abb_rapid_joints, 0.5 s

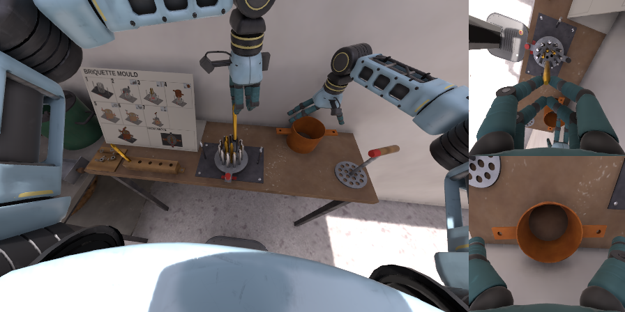R joints 92 35 -95 64 93 -86 -64, 594 -245 935, 1 0 -100, -7 100 0, 112, tips 19 -91 115, 19 94 113, -19 94 113, -19 -93 114. L joints 118 18 -100 86 117 -92 -96, 457 25 1092, 0 1 -100, 95 30 0, 5, tips 18 10 131, 19 -11 131, -19 -6 130, -19 5 130. Torso joints 682. Base. Head 7 57. Camera 124 7 1368, 53 7 -84, 12 -99 0
T_ROB_R: MoveAbsJ [91.7,34.7,-95.5,64.4,93.0,-86.0,-64.4], vmax, fine, tool0;
T_ROB_R: g_MoveTo 111.7;
T_ROB_R: Set_thumb [18.6,-91.3,115.2];
T_ROB_R: Set_index [18.6,93.7,113.4];
T_ROB_R: Set_middle [-18.6,94.3,112.9];
T_ROB_R: Set_ring [-18.6,-93.3,113.6];
T_ROB_L: MoveAbsJ [118.4,17.8,-99.7,86.5,116.7,-91.7,-95.7], vmax, fine, tool0;
T_ROB_L: g_MoveTo 5.0;
T_ROB_L: Set_thumb [18.5,9.7,130.8];
T_ROB_L: Set_index [18.6,-11.4,131.0];
T_ROB_L: Set_middle [-18.6,-5.6,130.1];
T_ROB_L: Set_ring [-18.6,5.3,130.1];
Set_torso [681.9];
Set_base [0.0,0.0,0.0];
Set_head [6.8,57.4];

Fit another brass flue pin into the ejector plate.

T_ROB_R: MoveAbsJ [91.6,34.8,-95.5,64.4,93.0,-86.0,-64.4], vmax, fine, tool0;
T_ROB_R: Set_thumb [18.6,-94.1,112.5];
T_ROB_R: Set_middle [-18.6,93.8,113.4];
T_ROB_R: Set_ring [-18.6,-93.9,113.2];
T_ROB_L: MoveAbsJ [111.9,18.0,-105.0,91.5,110.7,-82.1,-92.7], vmax, fine, tool0;
T_ROB_L: g_MoveTo 0.0;
T_ROB_L: Set_thumb [18.5,-2.2,125.3];
T_ROB_L: Set_index [18.6,7.8,122.1];
T_ROB_L: Set_middle [-18.6,9.5,121.9];
T_ROB_L: Set_ring [-18.6,-9.8,121.9];
Set_base [0.1,-0.1,0.0];
